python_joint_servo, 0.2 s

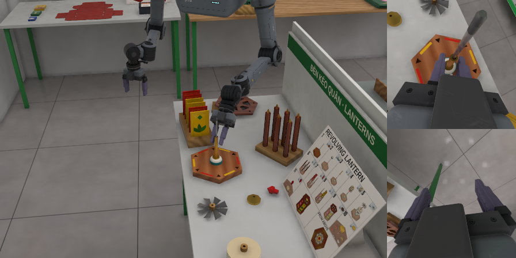R joints -23 17 -15 121 66 -100 -45, 260 -293 132, 0 0 -100, 0 -100 0, 94. L joints -10 12 -10 100 1 -44 14, 511 239 125, 70 -2 -71, -2 -100 0, 26. Torso joints 608. Base. Camera 1828 739 1080, -77 -35 -54, -41 91 -2
right.servo_j([-0.405, 0.297, -0.263, 2.114, 1.157, -1.744, -0.789])
right.gripper.move(0.094)
left.servo_j([-0.178, 0.206, -0.179, 1.747, 0.021, -0.768, 0.243])
left.gripper.move(0.026)
torso.move(0.608)
base.move(0.000, 0.000, 0.000)

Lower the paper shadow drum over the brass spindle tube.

left.servo_j([-0.241, 0.220, -0.172, 1.849, 0.028, -0.808, 0.244])
left.gripper.move(0.040)
